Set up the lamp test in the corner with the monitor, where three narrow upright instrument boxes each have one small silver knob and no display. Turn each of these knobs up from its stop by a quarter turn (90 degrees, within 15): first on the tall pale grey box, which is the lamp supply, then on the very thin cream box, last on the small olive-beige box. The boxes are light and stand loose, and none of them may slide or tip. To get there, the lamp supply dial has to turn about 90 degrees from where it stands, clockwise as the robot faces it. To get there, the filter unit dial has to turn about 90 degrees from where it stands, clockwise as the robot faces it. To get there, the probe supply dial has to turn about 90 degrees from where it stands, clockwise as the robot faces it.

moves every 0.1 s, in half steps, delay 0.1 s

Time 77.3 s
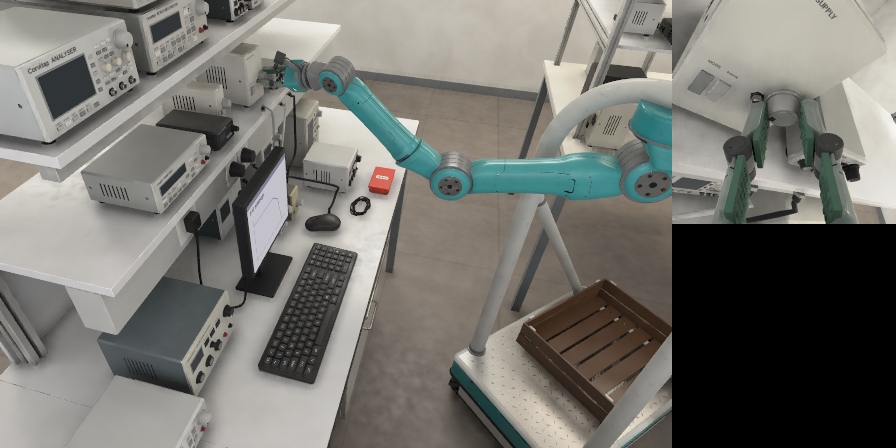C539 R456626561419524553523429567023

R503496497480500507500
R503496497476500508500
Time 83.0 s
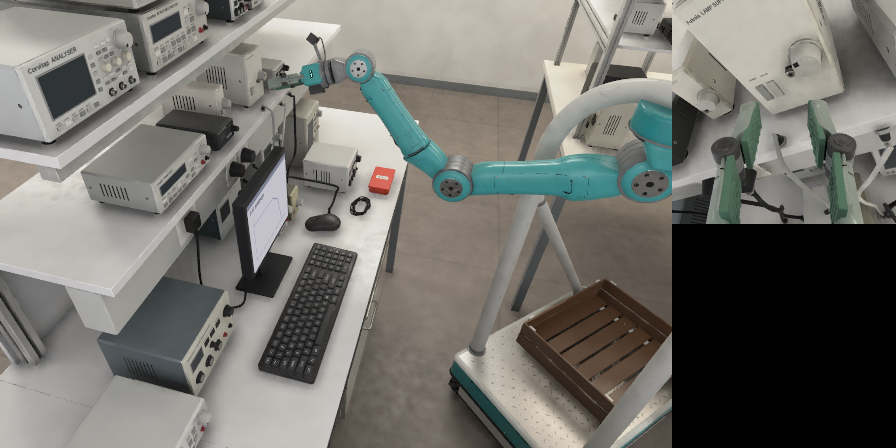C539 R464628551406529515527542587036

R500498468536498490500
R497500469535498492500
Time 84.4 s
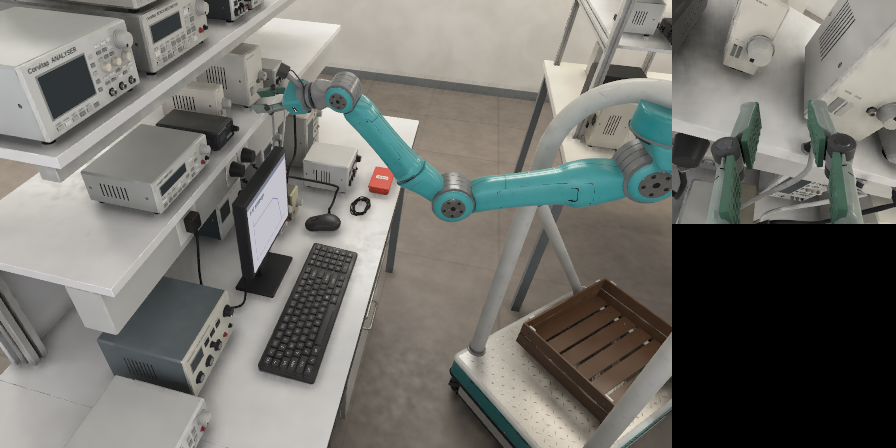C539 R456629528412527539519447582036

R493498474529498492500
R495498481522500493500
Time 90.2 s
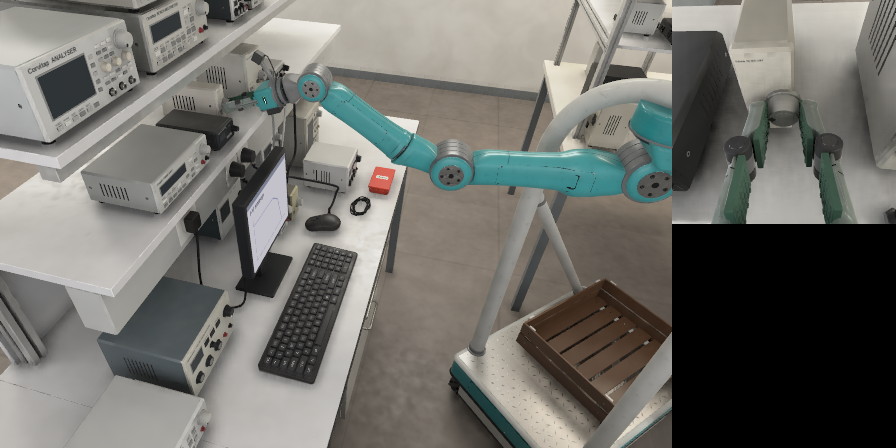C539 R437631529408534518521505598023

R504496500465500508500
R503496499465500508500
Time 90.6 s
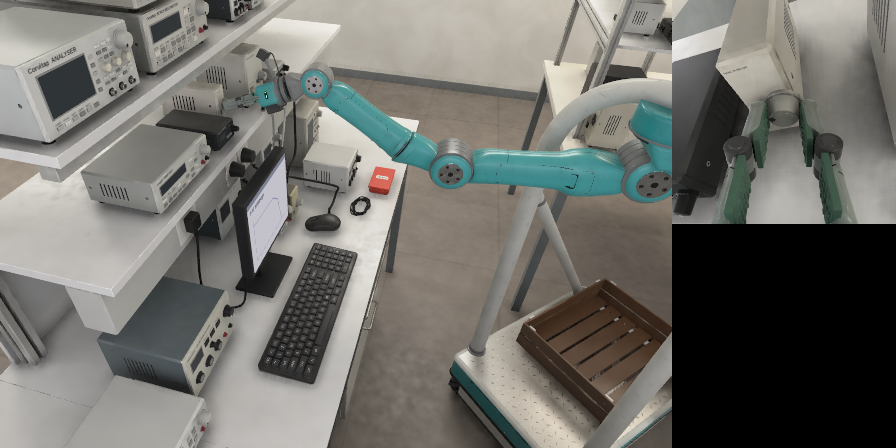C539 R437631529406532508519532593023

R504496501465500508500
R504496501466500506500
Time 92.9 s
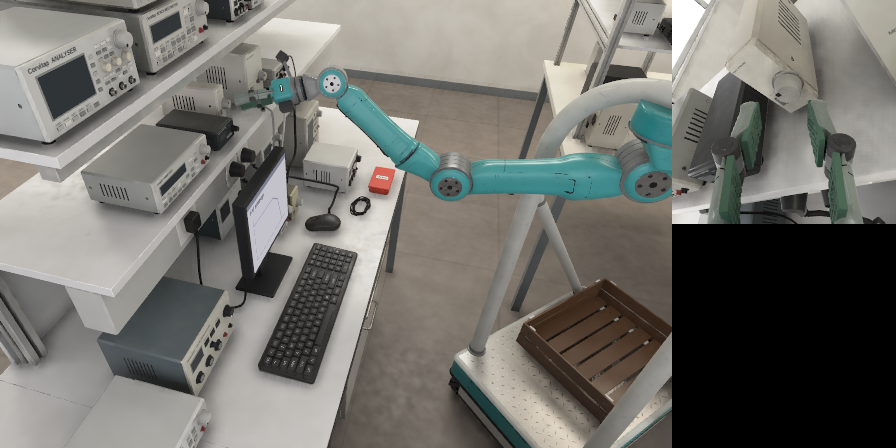C539 R446629527403524499515563576036

R559504480536504497500
R558514482536506495500
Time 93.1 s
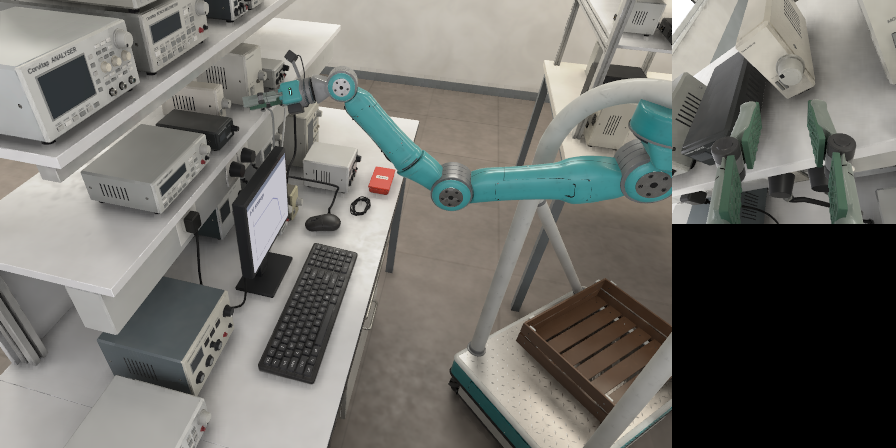C539 R452629525403525504517553583036

R559524486537508493500
R557534490535510492500
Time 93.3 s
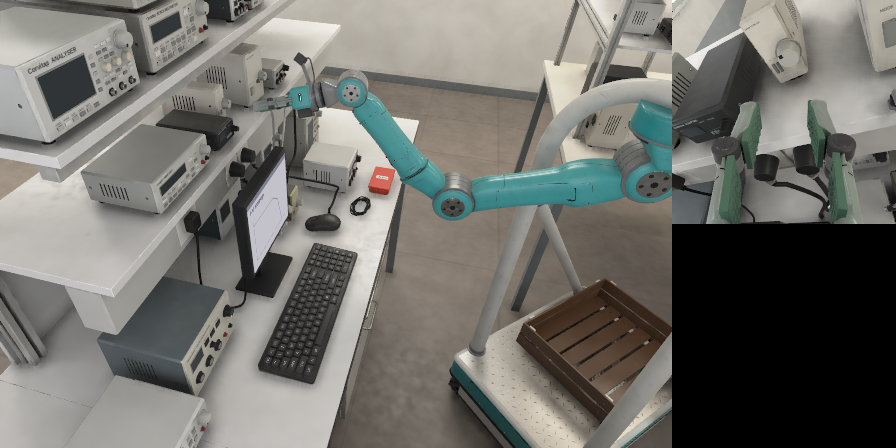C539 R458631523404526509519540589036

R554546493534510490500
R552556499533510487500
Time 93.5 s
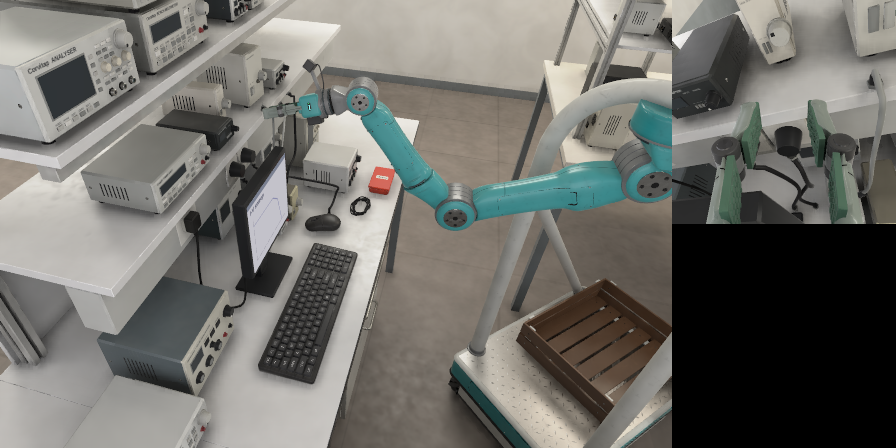C539 R465634522405527516524527593036

R549566502532510484500
R542574503531510482500
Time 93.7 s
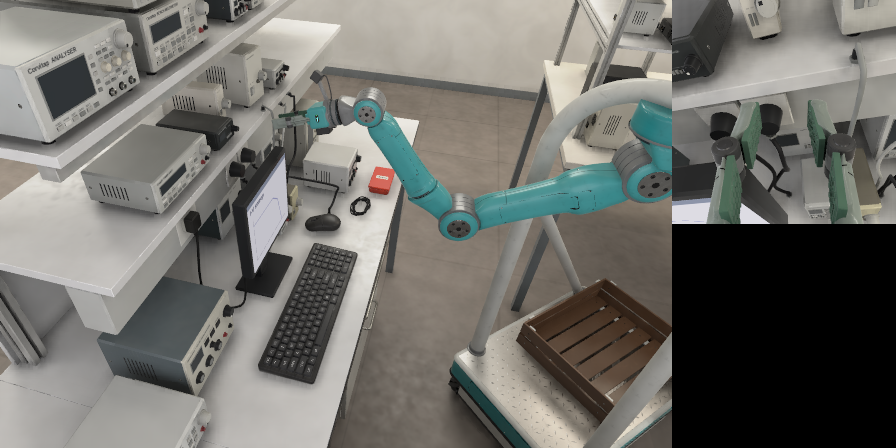C539 R470641522407529523528514595036

R536580506531510480500
R533584509529510479500
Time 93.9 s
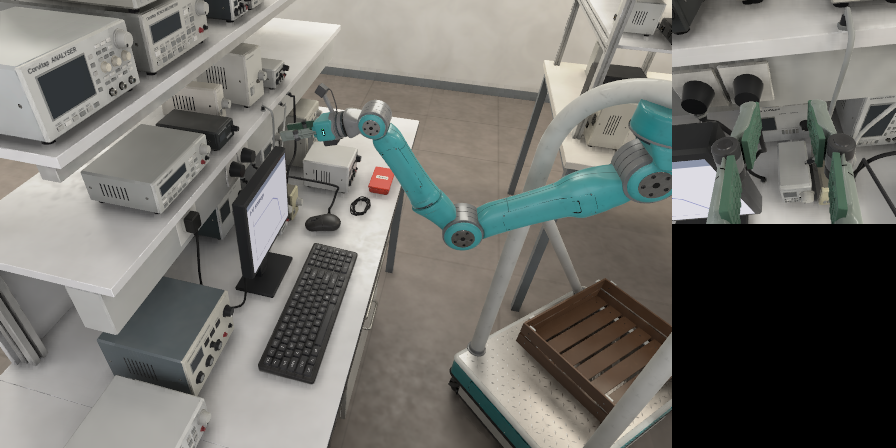C539 R475649522410532530532501595036

R529586509528508477500
R524586509528508477500
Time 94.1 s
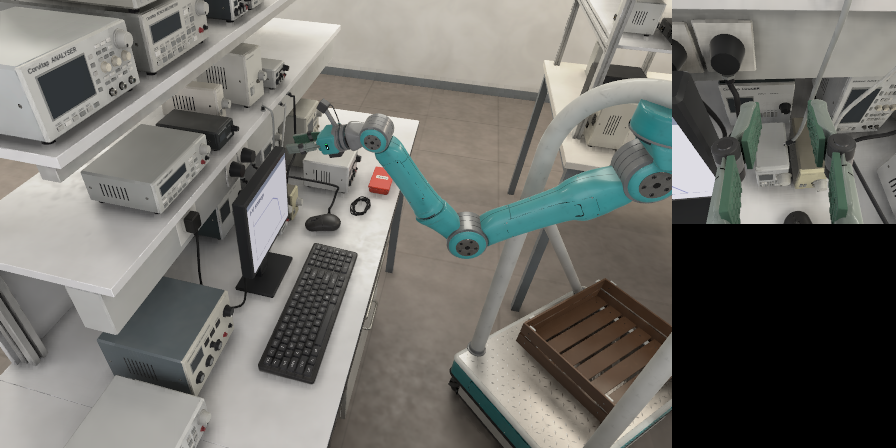C539 R478658523414535537535488593036

R520586510528508477500
R518584509528506477500
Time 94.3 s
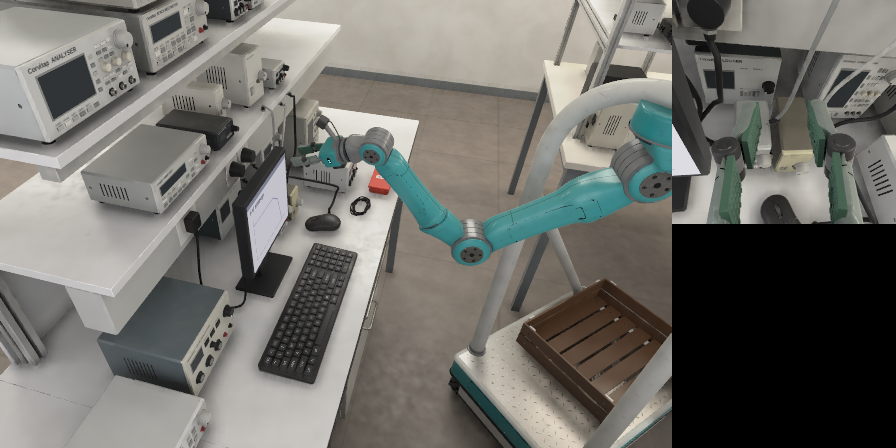C539 R481668524418538543536475590036

R516580508528504477500
R515578510526504476500
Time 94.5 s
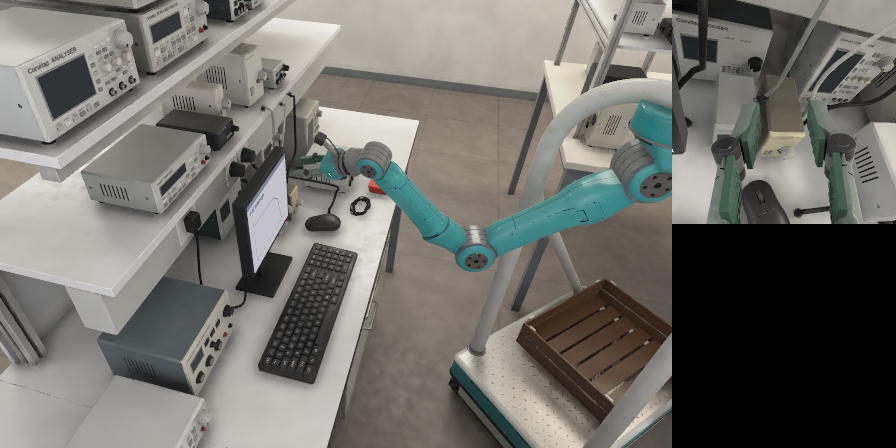C539 R482678526423540549535462586036

R513576511526504476500
R511572511528504477500
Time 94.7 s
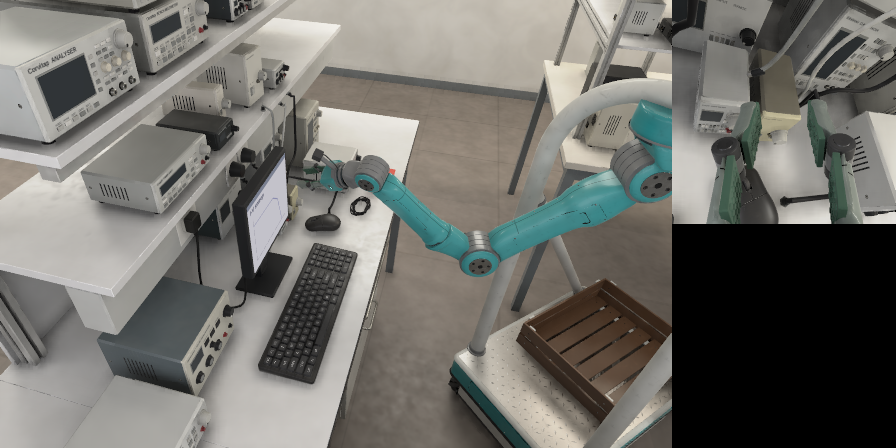C539 R484687527427542554531450581036

R511568511528504477500
R509562510528504479500
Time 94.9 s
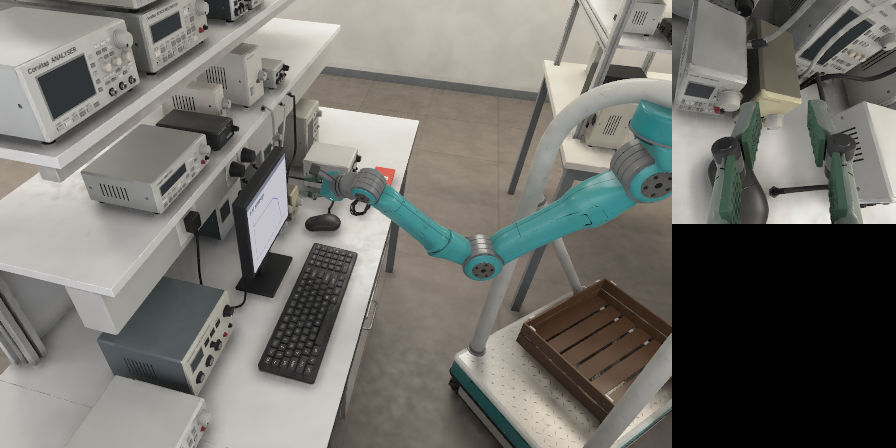C539 R485694528431543558528442576036

R509556510527504480500
R509548510522504481500
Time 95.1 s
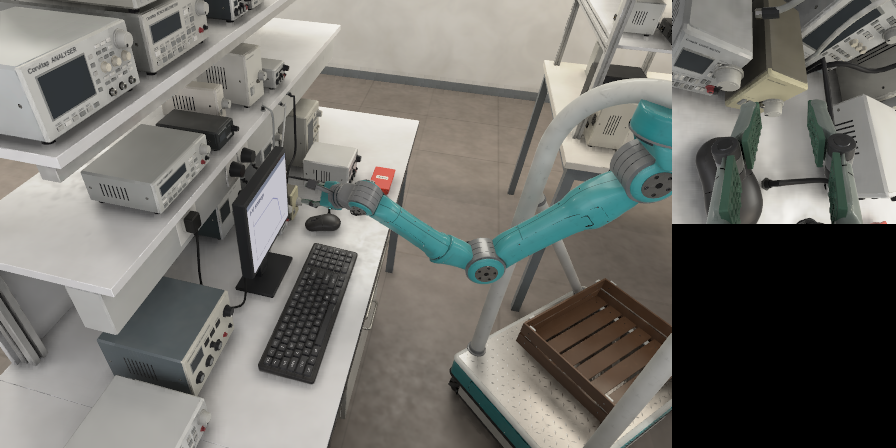C539 R486703529436541565523429567036

R507536509517502485500
R507524505512502492500
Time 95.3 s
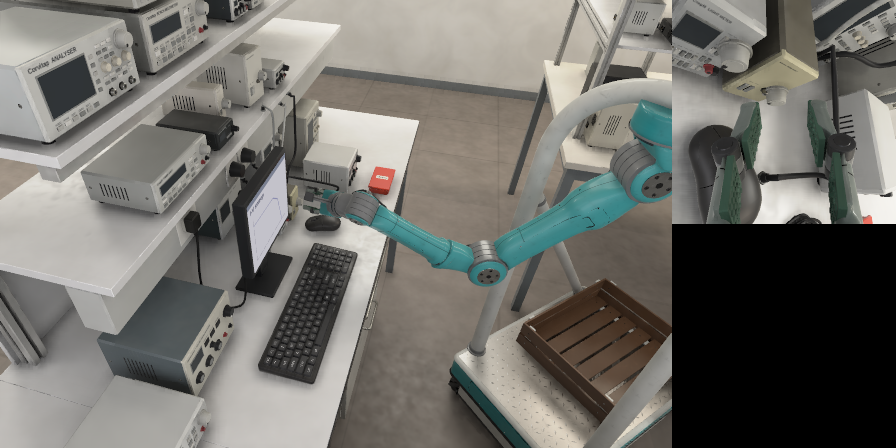C539 R486709530440540570518422560036

R504512501508502497500
R502502501503500499500
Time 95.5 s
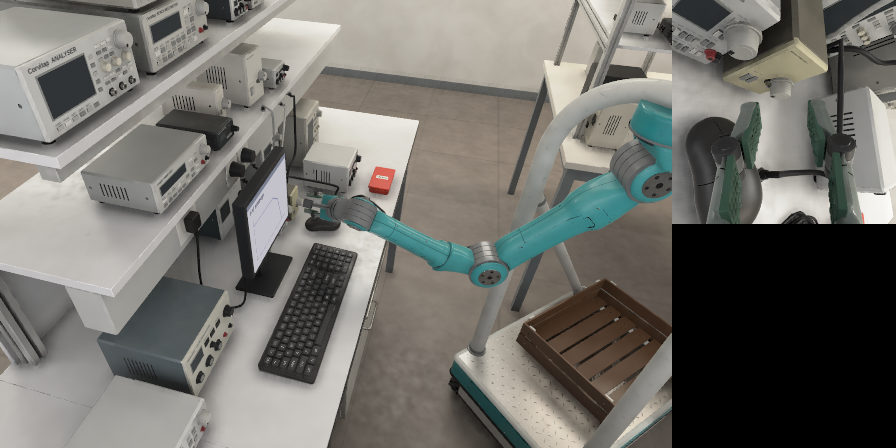C539 R487712531442539572515419556036

hold
hold
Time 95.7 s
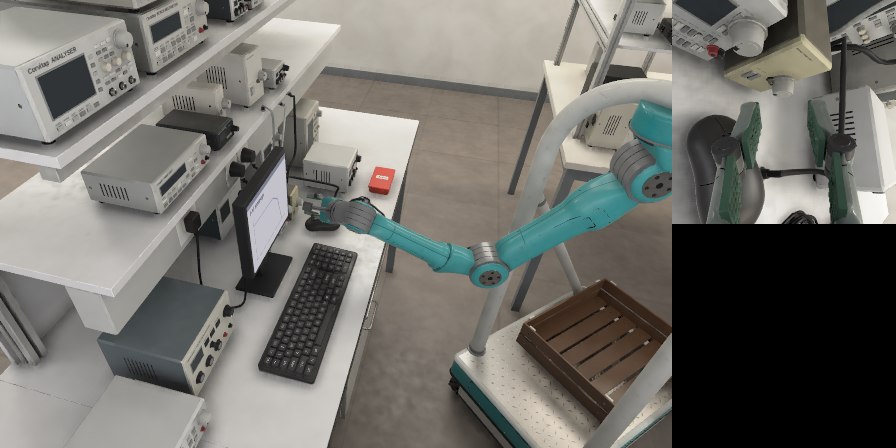C539 R487713531443538572515418555036

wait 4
R502498501
hold
R502496501
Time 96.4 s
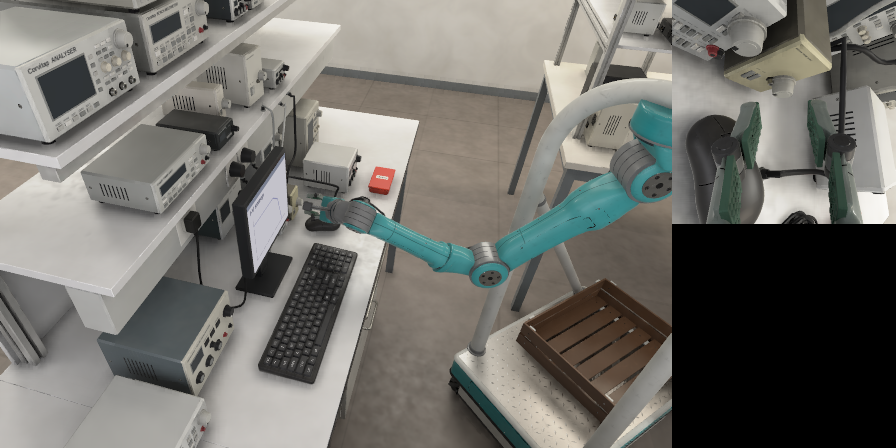C539 R487713531443538572515418555036

hold
R496502509
R489512524
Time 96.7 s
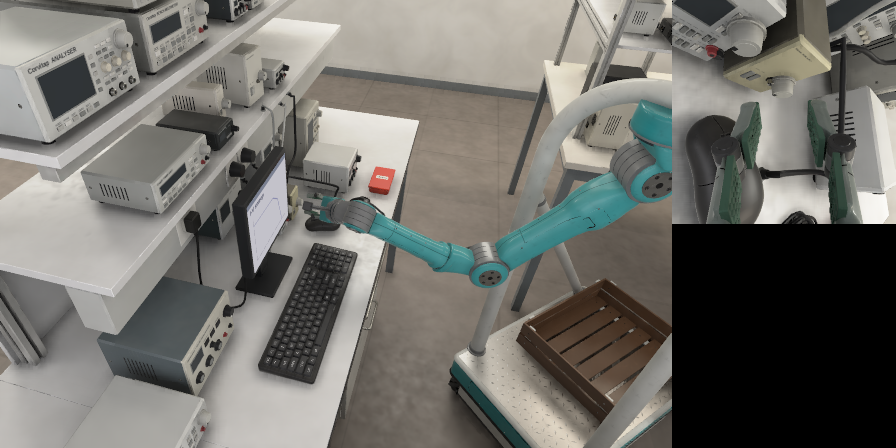C539 R487713531442538572515418555036

R484520537
R482524542
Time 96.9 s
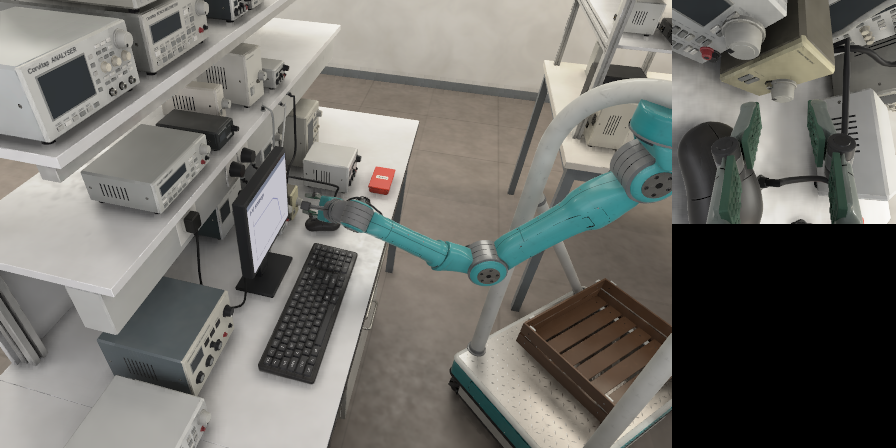C539 R485715535443538572515418555036

R483522538500502500500
R488516532
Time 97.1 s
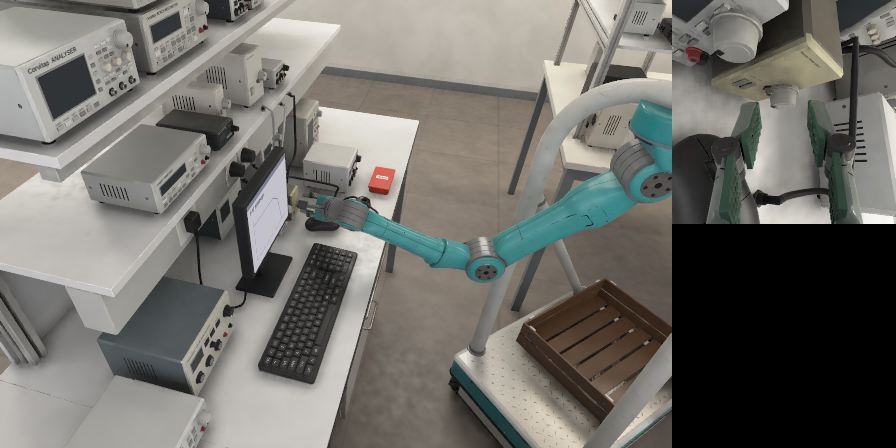C539 R482718539443538573515418555036

R491510524
R494506515
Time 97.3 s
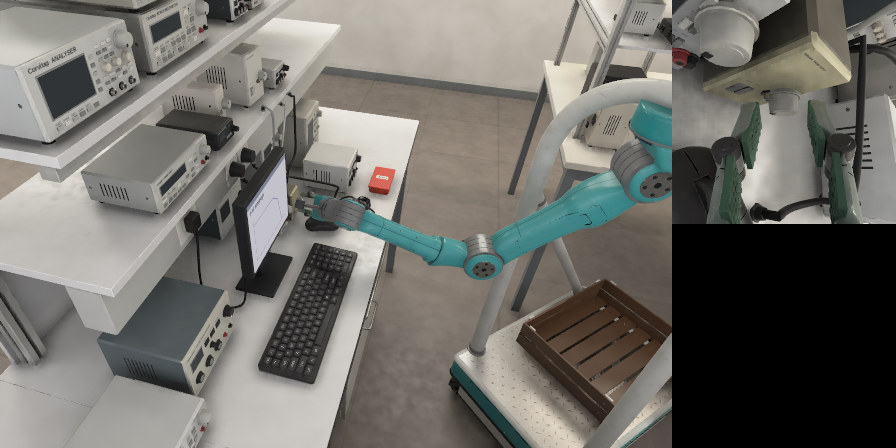C539 R481720543444538573515418555036

R499502508
hold
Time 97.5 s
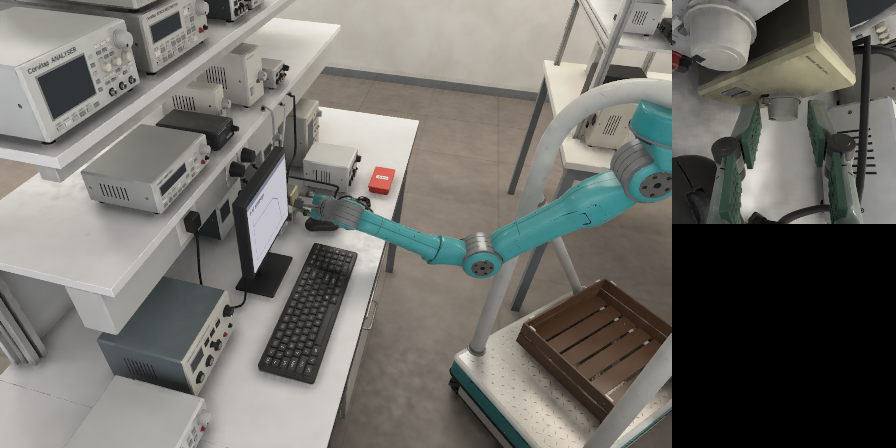C539 R480721544443538573515418555036

R502498501
hold
hold
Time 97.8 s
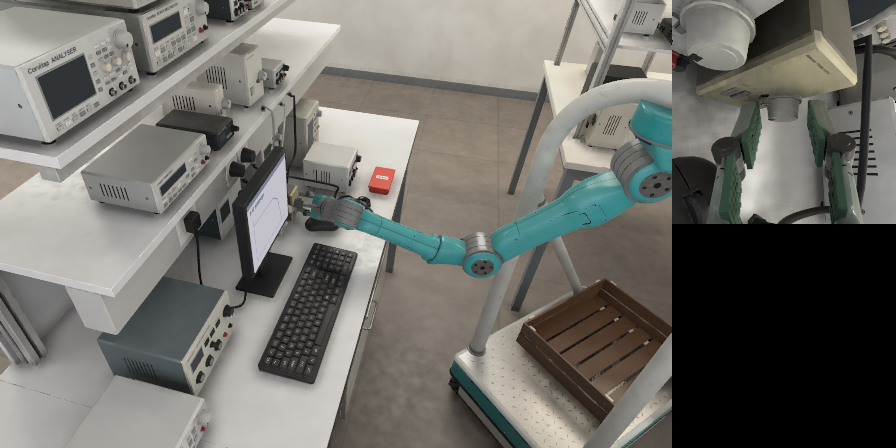C539 R480721544443538573515418555036

R502498501500498500484
hold
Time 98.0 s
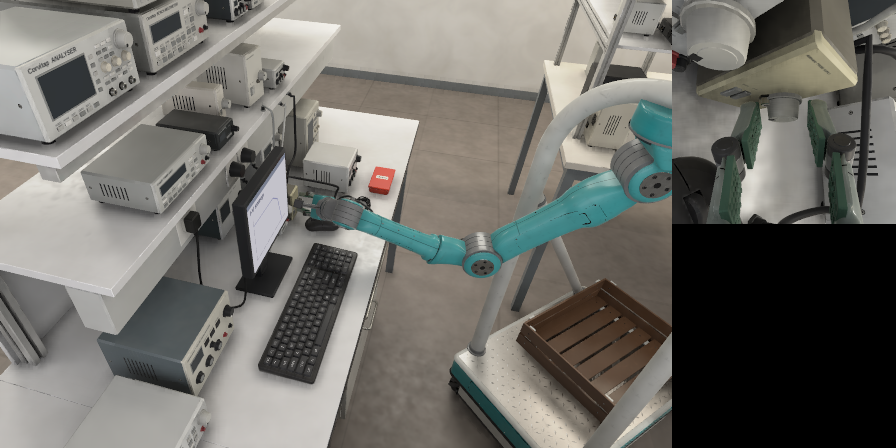C539 R480721544443538573515418555036

R504498500
hold
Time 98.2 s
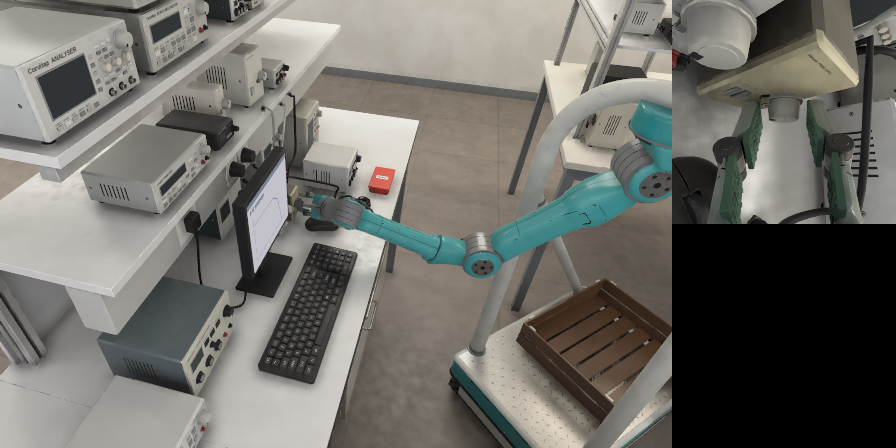C539 R480721545443538573515418555029

hold
hold
R502496501500500500495
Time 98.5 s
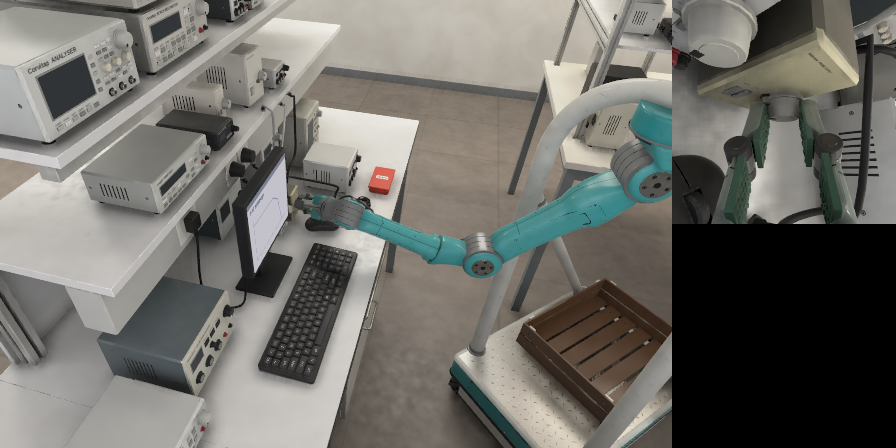C539 R480721544443538573515418555023

hold
hold
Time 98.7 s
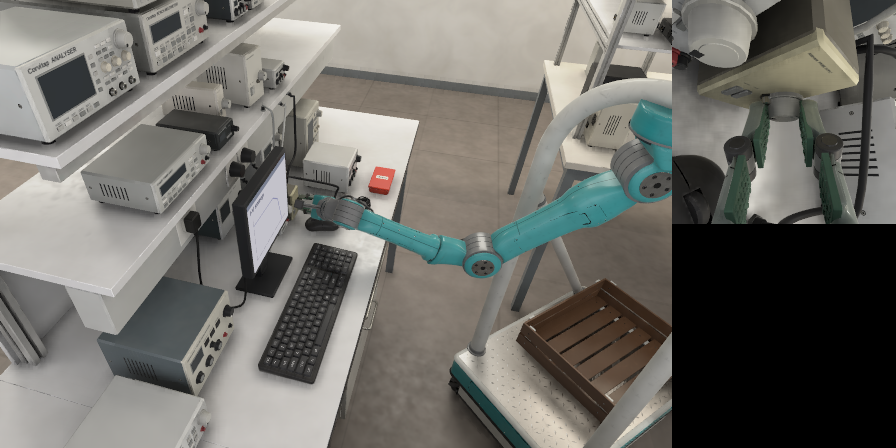C539 R480721544443538573515418555023

R502496501493500502500
R502496501486500503500
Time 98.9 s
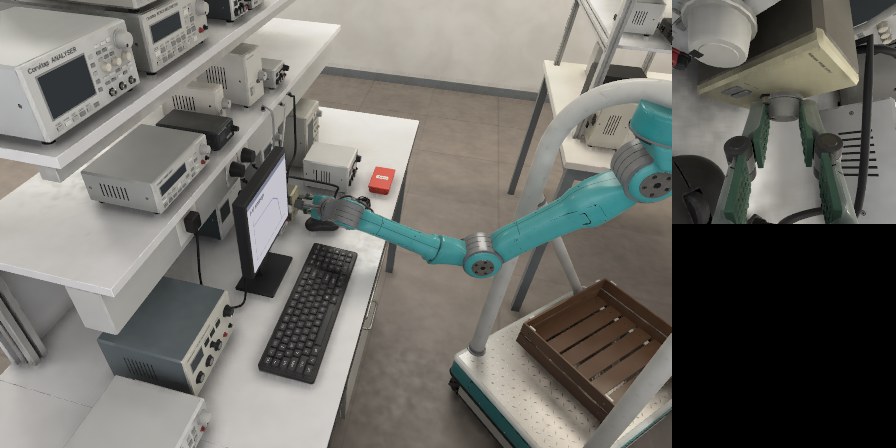C539 R480721544443539572515418556023

R502496501481500505500
R502496501476502508500
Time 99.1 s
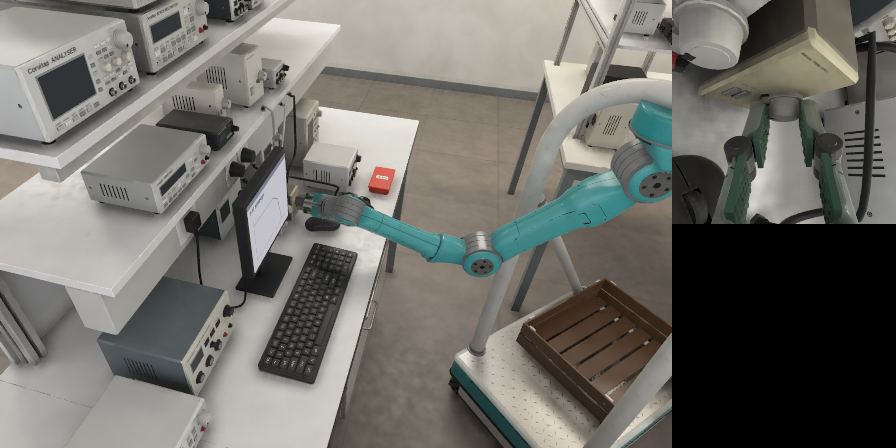C539 R480721545442543569516422561023

R502496501469502509500
R502496501466500510500
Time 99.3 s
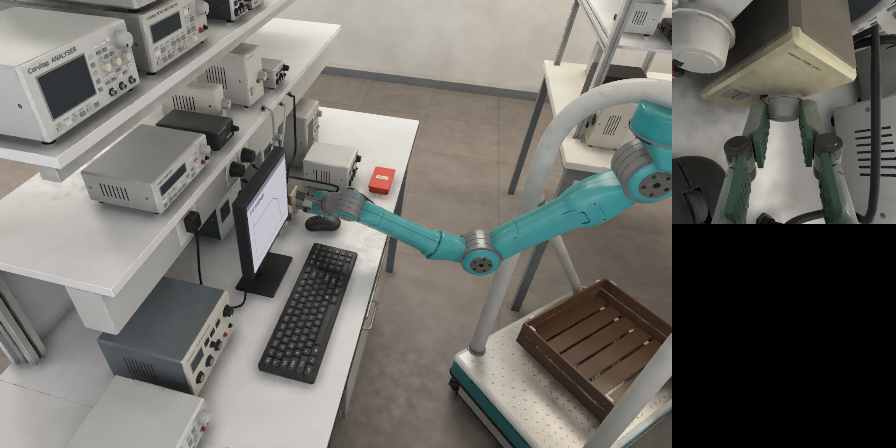C539 R480721545441546566518427566023

R504496501464500510500
R504496501464500510500
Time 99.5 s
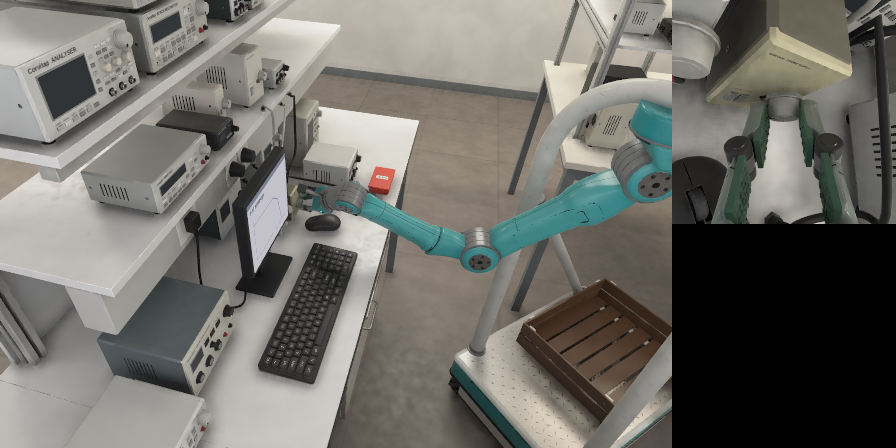C539 R480721545439553560520438576023

R504496501464500510500
R502496501464500510500
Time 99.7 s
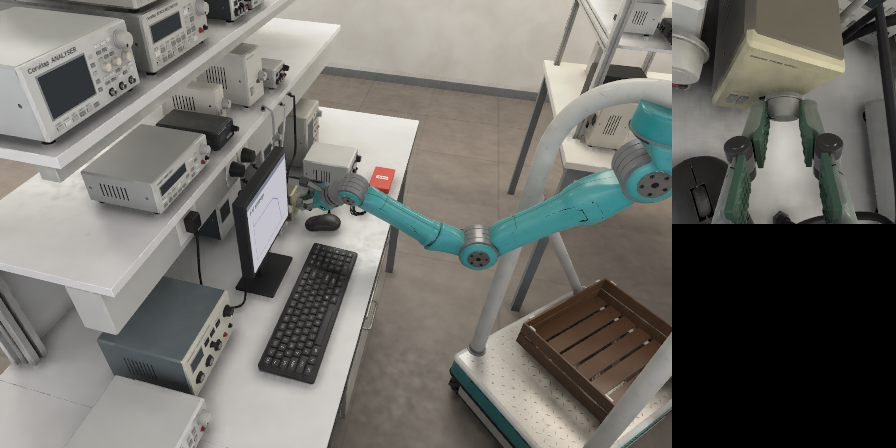C539 R480721545437560550522453585023

R501496503464500510500
R503496503464500510500
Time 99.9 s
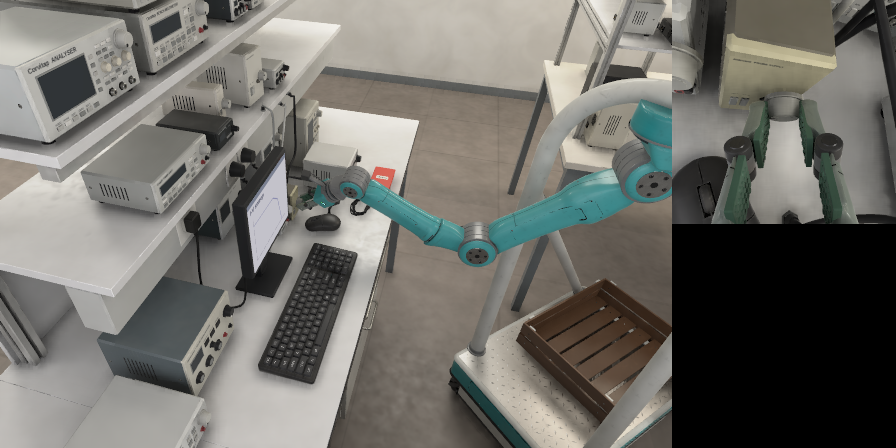C539 R480721545435564541524466591023

R503496503464502510500
R503498503464502510500
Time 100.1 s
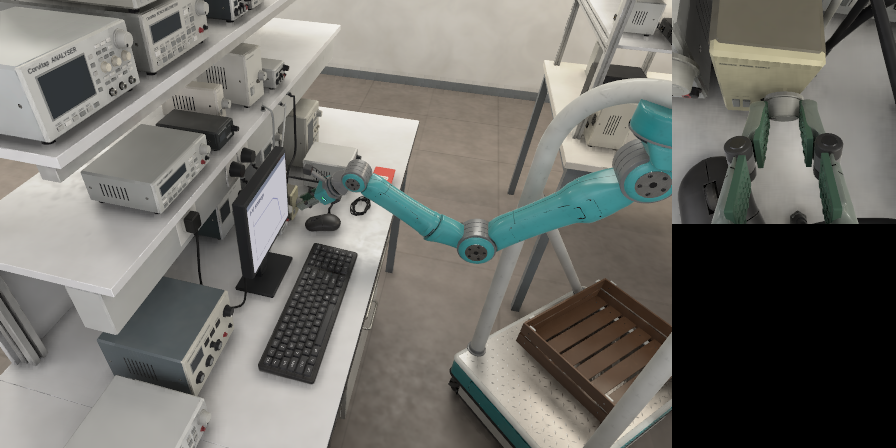C539 R480721545432566532525480595022

R503498503464500510500
R503498503464500510500
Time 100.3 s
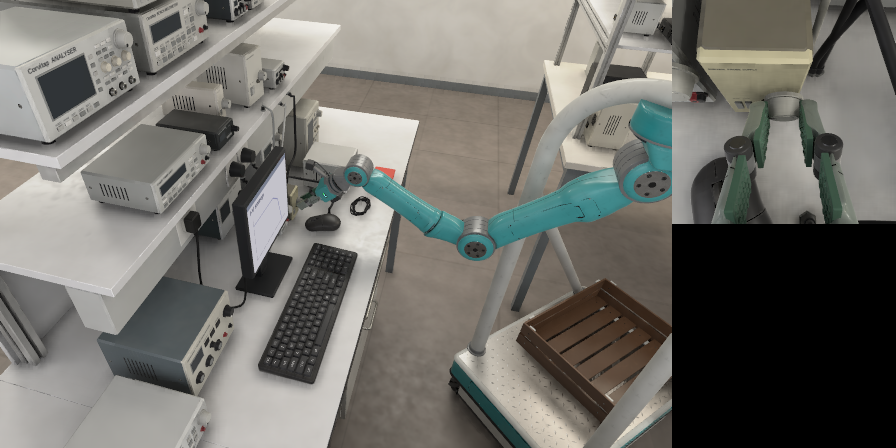C539 R480721545430567522526495597022

R503498503464500510500
R503498503464500510500
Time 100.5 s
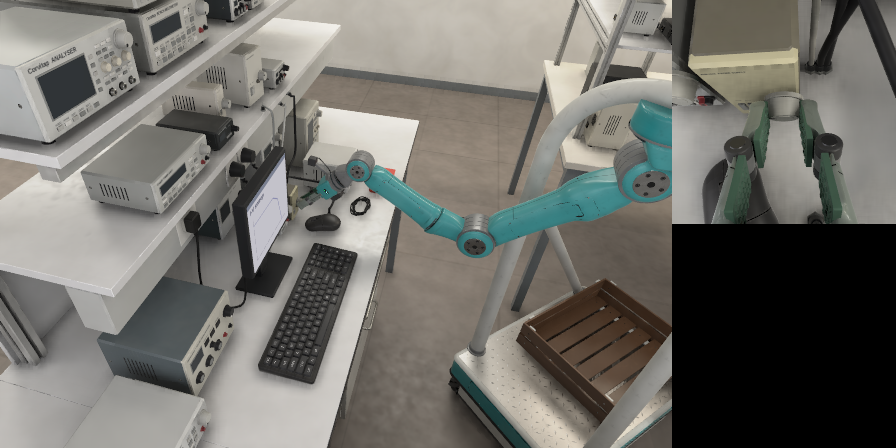C539 R480721545428567515525505597022

R503498503464502510500
R501498503465502508500
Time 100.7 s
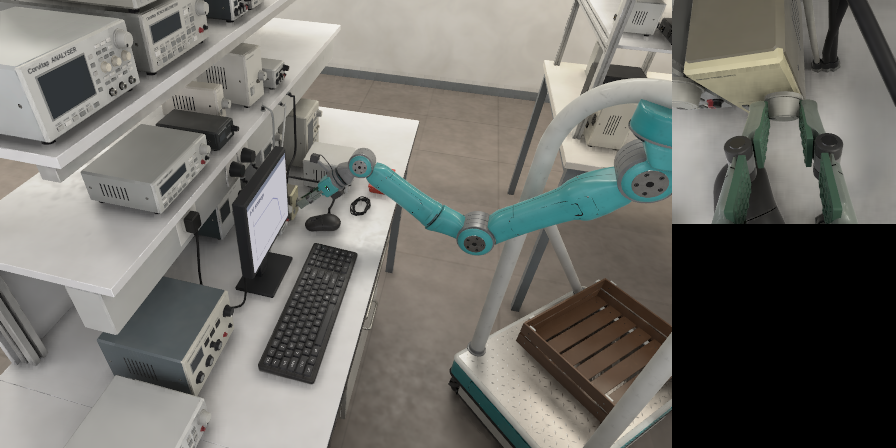C539 R480721546425566506525520595022

R503498503467500509500
R503498503469500509500
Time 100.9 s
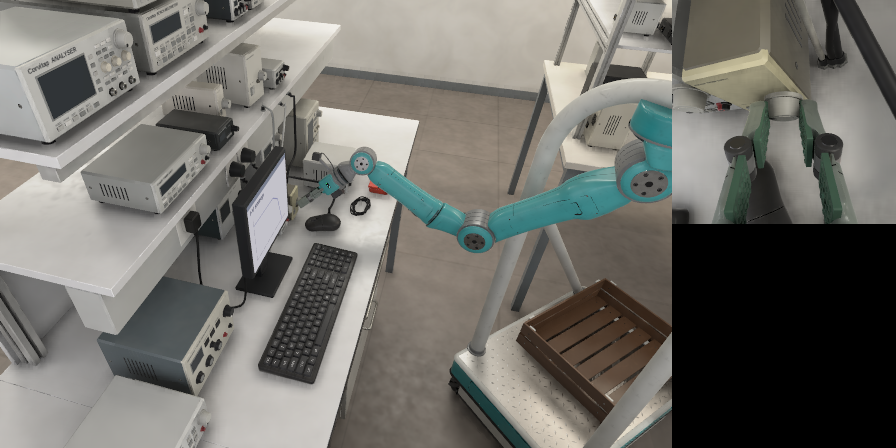C539 R480721546422563495524537590022

R502498501474502507500
R502498501479502505500
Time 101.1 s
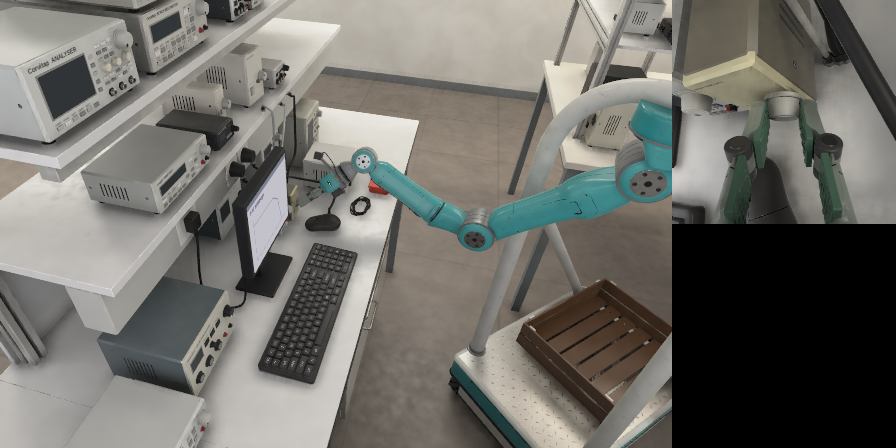C539 R481721546420559487522548585022

R502498501486500503500
R501498503490500503500
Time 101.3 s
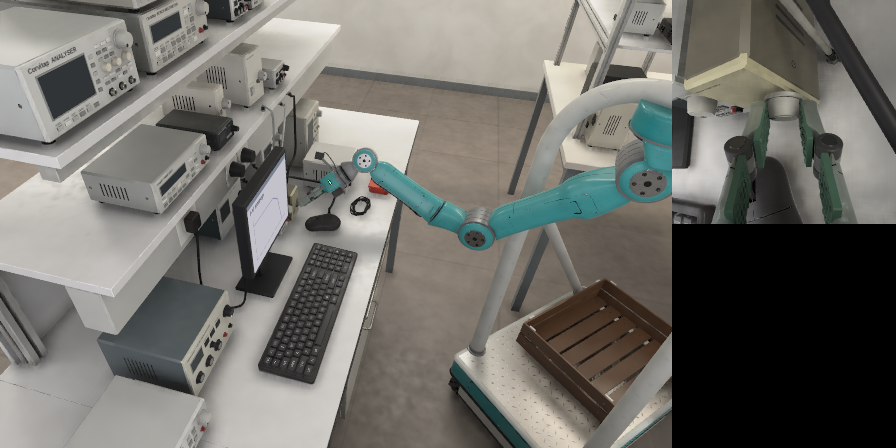C539 R481721546419557484522554581022

R502498501
hold
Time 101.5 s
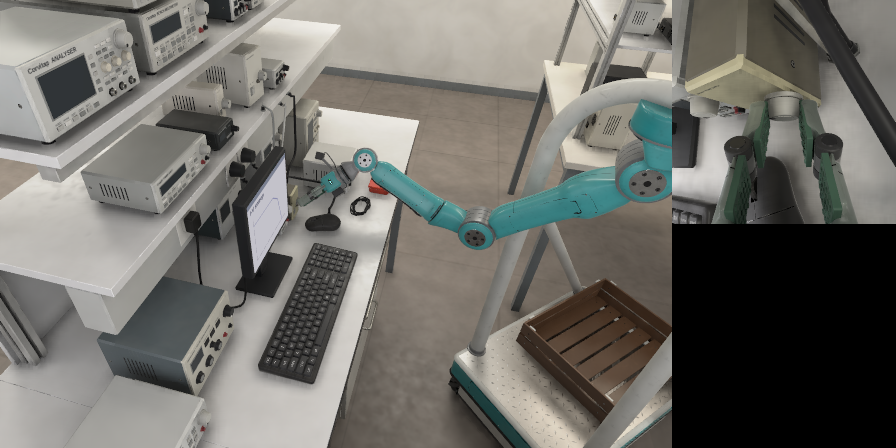C539 R481721546419555482521557580022

hold
R502498501500500500513
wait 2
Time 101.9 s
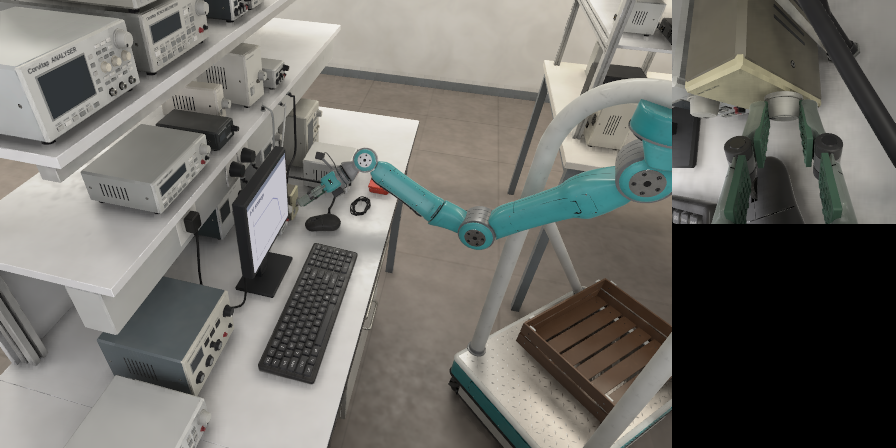C539 R481721546419555482521557579022

hold
hold
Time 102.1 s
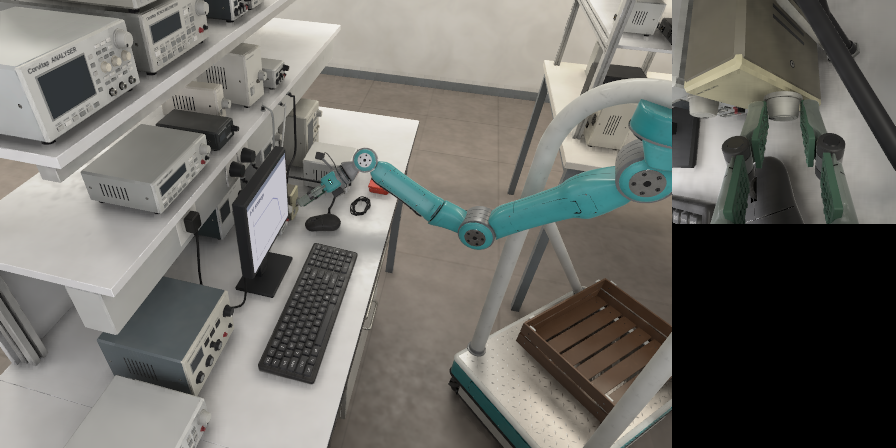C539 R480721546419555482521557579030

hold
hold
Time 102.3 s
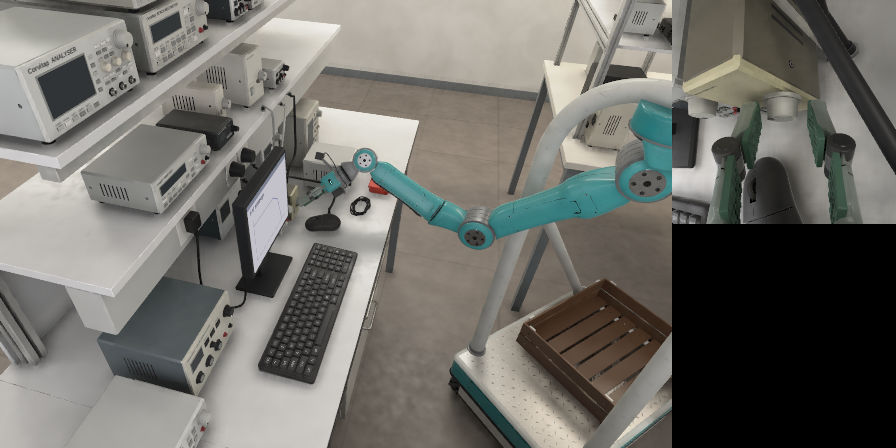C539 R480721546419555482521557579035

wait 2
R515490499
R530484499
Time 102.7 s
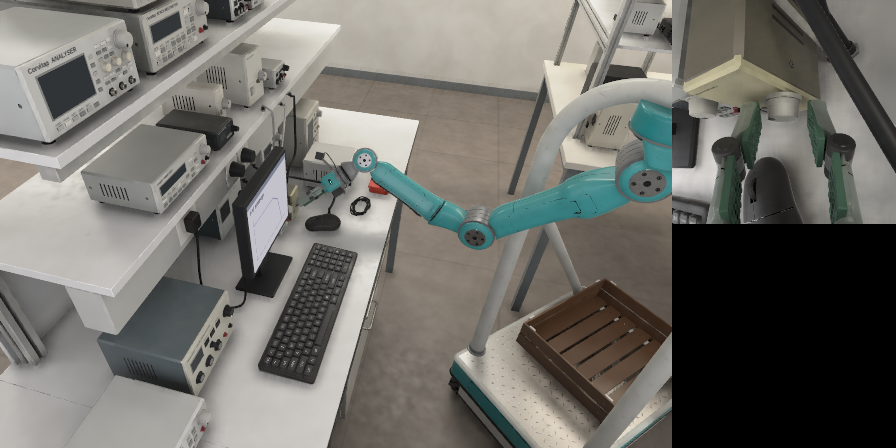C539 R481721546419555482521557579035

R543476495
R549464491
